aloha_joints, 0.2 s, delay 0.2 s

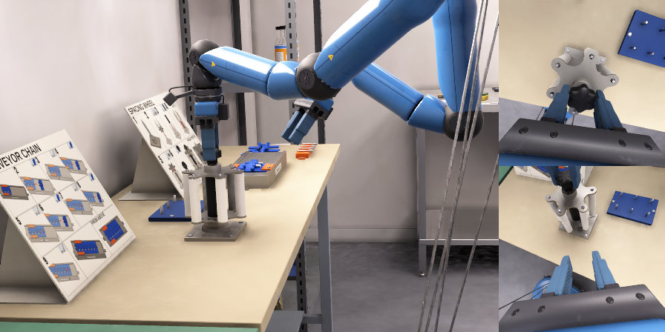R joints 14 -12 136 27 -93 143, 437 -198 208, 53 33 -78, 53 -85 0, 36. L joints -29 46 58 0 -104 -146, 609 -80 193, 0 0 -100, 9 -100 0, 43. Torso joints 796. Base. Camera 145 1692 517, 20 -96 -19, -98 -20 -5
[-0.511, 0.806, 1.010, -0.001, -1.811, -2.541, 0.45, 0.236, -0.216, 2.372, 0.465, -1.630, 2.502, 0.38, 0.796, 0.000, 0.000, 0.000]

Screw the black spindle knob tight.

[-0.512, 0.810, 1.004, -0.002, -1.815, -2.533, 0.60, 0.235, -0.216, 2.371, 0.464, -1.630, 2.503, 0.38, 0.796, 0.000, 0.000, 0.000]
